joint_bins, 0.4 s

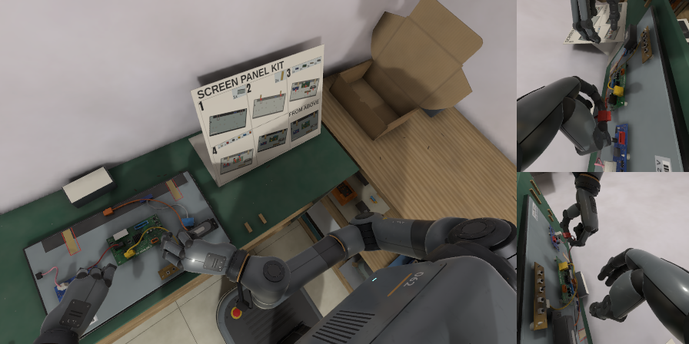R joints 19 12 -76 110 -49 -55 37, 409 189 111, 76 13 -63, 34 75 57, 42, tips 16 18 124, 26 76 124, 6 76 125, -13 41 66. L joints -37 55 22 130 93 -39 -72, 441 379 68, 56 3 -83, -47 83 -29, 5, tips 16 -31 107, 25 -58 109, 6 -45 63, -14 -43 56. Torso joints 618. Base. Camera 280 196 733, 27 -38 -89, -54 -82 18

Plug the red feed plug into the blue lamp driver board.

128 128 128 128 128 128 128 110 128 128 128 128 128 128 128 128 128 128 128 128 135 89 135 114 167 116 24 0 128 128 128 128 128 128 128 128 128 128 128 128 128 128 128 128
